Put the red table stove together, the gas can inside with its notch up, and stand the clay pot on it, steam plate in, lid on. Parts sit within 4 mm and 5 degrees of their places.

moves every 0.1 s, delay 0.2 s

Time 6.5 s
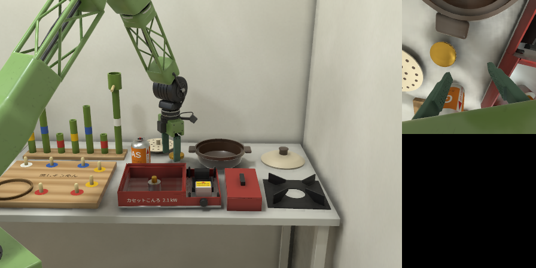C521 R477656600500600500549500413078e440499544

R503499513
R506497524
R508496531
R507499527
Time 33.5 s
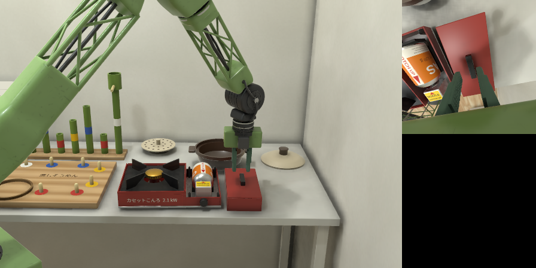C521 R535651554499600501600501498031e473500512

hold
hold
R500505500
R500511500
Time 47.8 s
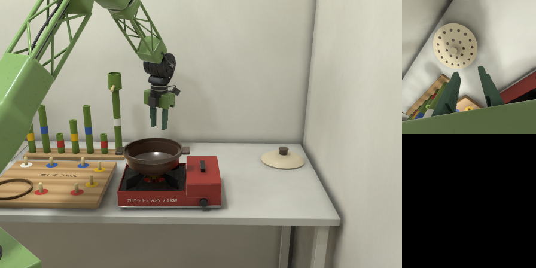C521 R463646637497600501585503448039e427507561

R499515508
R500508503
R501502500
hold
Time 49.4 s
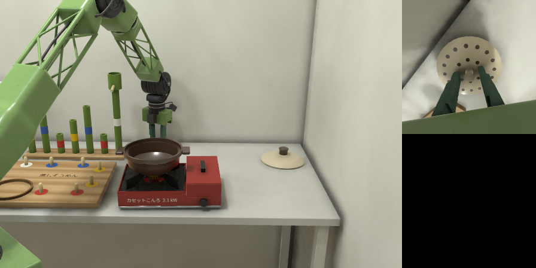C521 R462663645500600500585500448039e428518570

hold
hold
hold
hold
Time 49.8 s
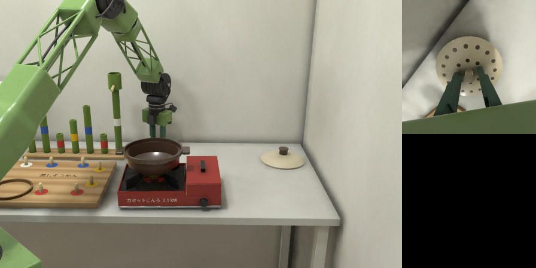C521 R462664645500600500585500448023e429518570

hold
hold
hold
R500493500
R500483500
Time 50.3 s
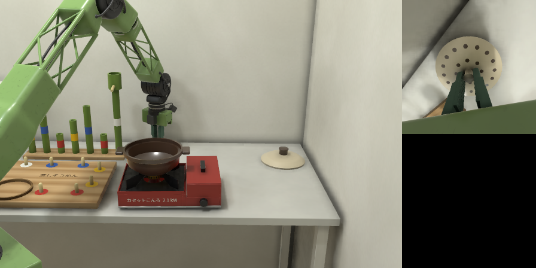C521 R462664645500600500585500448019e429518570

R500466498
R500453494
R501447481500499500500
R502449469
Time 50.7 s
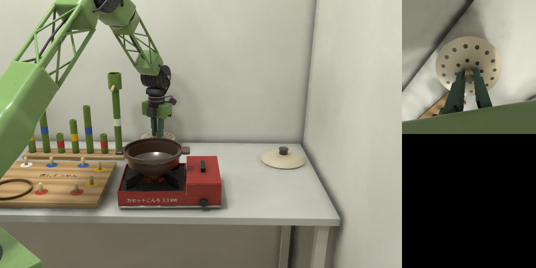C521 R462650644500600500585500448019e426511565

R502451461
R501455457
R502462451499499500500
R503469446
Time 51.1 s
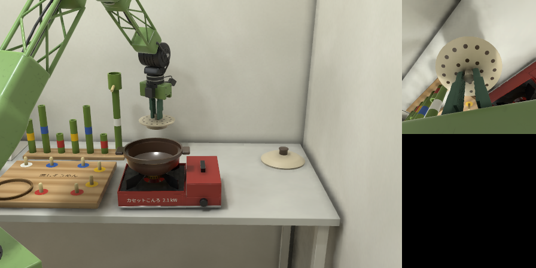C521 R463629628500600500586500449019e423493547

R503479442500499500500
R503486439
R503491438499499500500
R503493438
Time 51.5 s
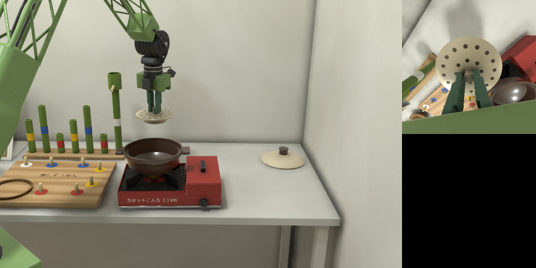C521 R464619603500600501587500450019e420479528

R504496438
R504498437
R503502439500499500500
R503505443
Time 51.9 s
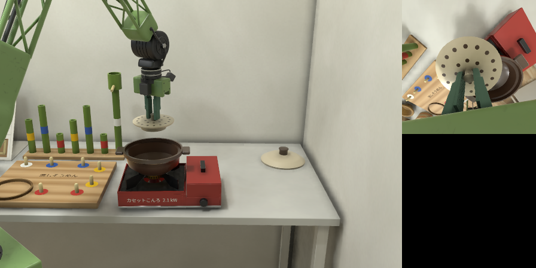C521 R465617575501600500587500451019e419470511

R503508458
R501510474
R500509489
R500505496
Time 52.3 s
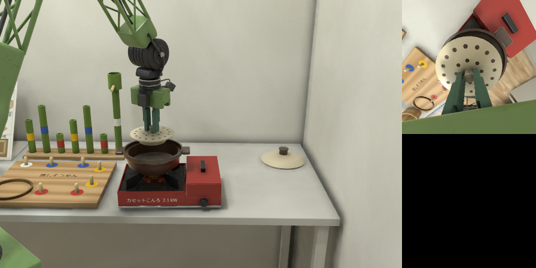C521 R466621557501600501587500451019e420466502

hold
hold
hold
R501506500
R501513500499500501500
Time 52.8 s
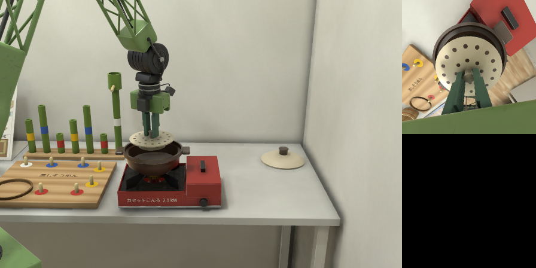C521 R466622556501600500587500451019e421467502

R501521500
R500526500
R500526500
R500522500
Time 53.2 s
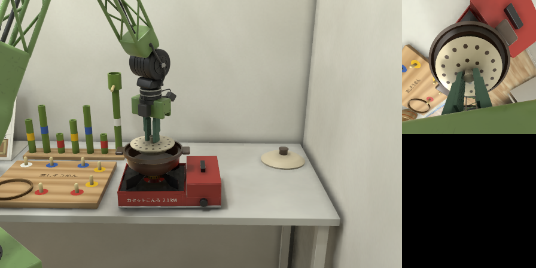C521 R466629556500600499587500451019e426471508

R500516499
R500511500
R500506500
R500503500500499500512
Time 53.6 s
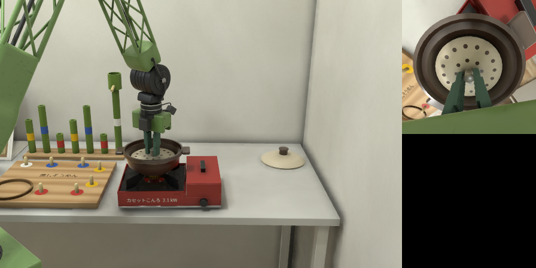C521 R466638555500600499587500451019e430475513

hold
R500500500
hold
hold
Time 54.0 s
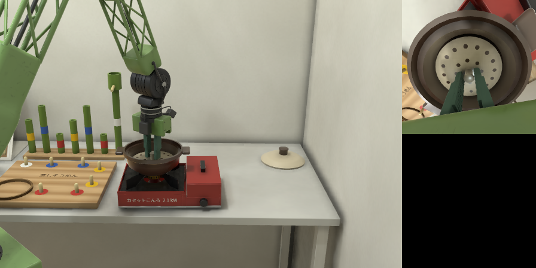C521 R466640556500600499588500452030e431475513

hold
R500493500
R500483500
R500468500
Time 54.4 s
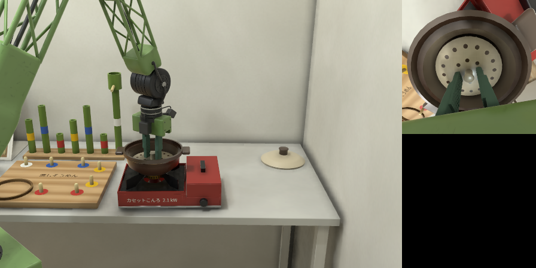C521 R466639556500600499588500452031e430474513

R503457502500501500526
R515461509
R530475518
R543495525
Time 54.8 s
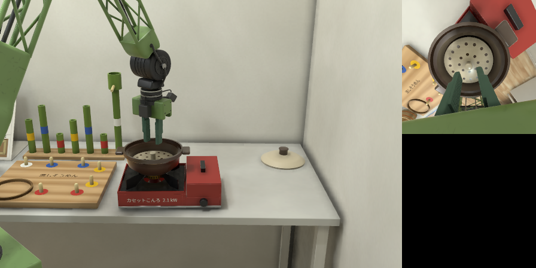C521 R469623557500600500587500451043e423468504

R549508528
R552516531
R552516531
R552516531501501499500
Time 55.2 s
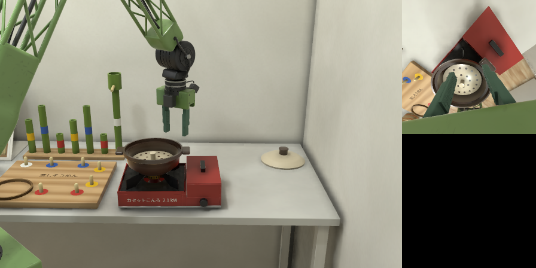C521 R489624569499600499587500451057e436476512

R553517530
R552516530
R552516531
R552516531500501499500
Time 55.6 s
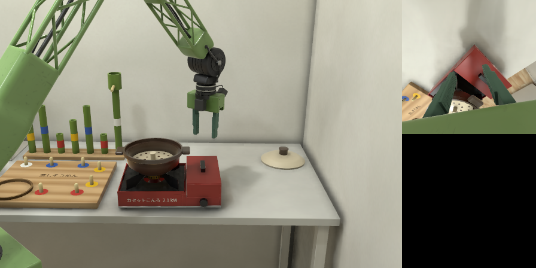C521 R512631582499600499587500450057e451490522

R553517530
R552517531
R552516531
R552516531501501499500
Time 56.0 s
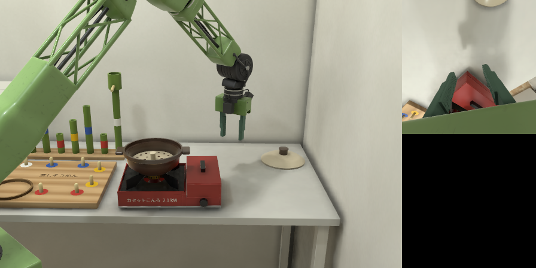C521 R535637595499600499586500450057e467507532

R553516530
R552517531
R551516531
R548515529
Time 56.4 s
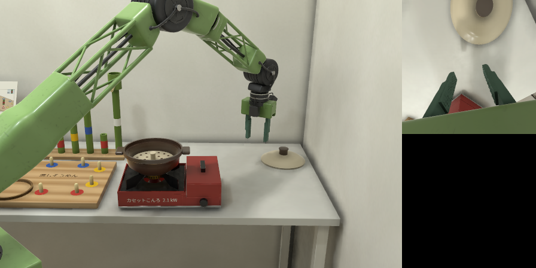C521 R558644608500600499586500449057e481529540

R545515526
R534516520
R523517513500501500500
R512512507
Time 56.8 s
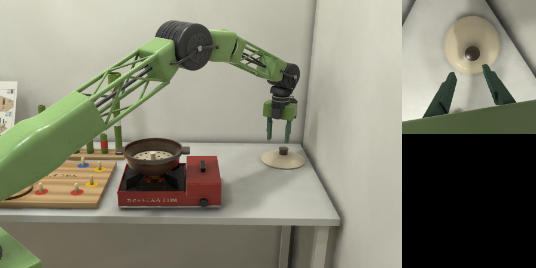C521 R577651619499600499586500449057e493554547

R504510503
R500503501
hold
hold
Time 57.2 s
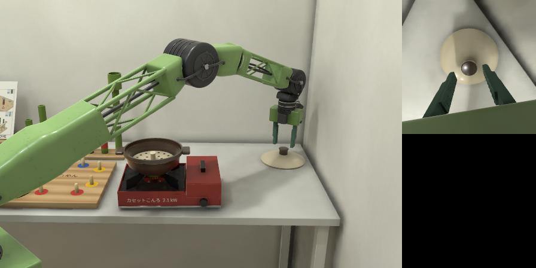C521 R580654621499600499586500448057e495561549

hold
R500506501501500499500
R501512501
R501515501
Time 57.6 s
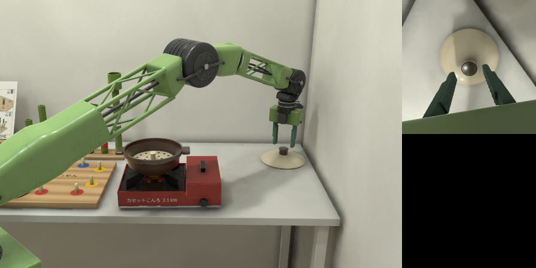C521 R580655621500600500586500448057e495561549

R501515501
R500510500
R500505500
hold
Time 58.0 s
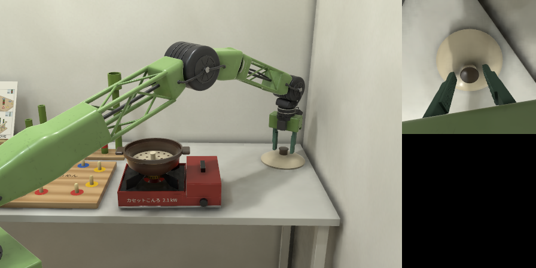C521 R580661621500600500586500448057e496564550

hold
R500500500500500500464
hold
hold
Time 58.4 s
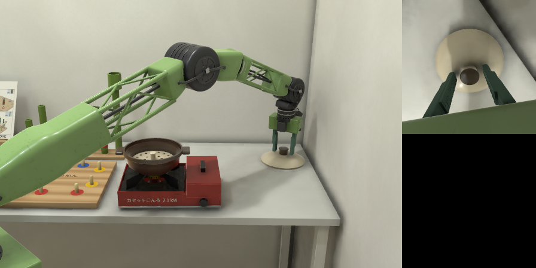C521 R580662621500600500586500448055e496564550

hold
hold
hold
hold
